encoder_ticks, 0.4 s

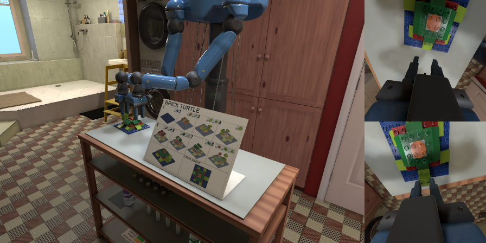R joints 9 10 97 0 -107 -95, 488 -284 88, 0 -1 -100, 100 -7 0, 24. L joints -38 31 69 0 -99 -55, 501 -117 103, 0 0 -100, -100 6 0, 35. Torso joints 760. Base. Camera 1257 892 554, -70 -62 -36, -67 75 0
2154,2162,3153,2044,829,962,24,1613,2397,2831,2050,919,1420,35,760,0,0,2048

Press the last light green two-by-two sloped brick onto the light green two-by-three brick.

2157,2158,3111,2045,872,960,14,1614,2405,2813,2050,926,1419,35,759,0,0,2048
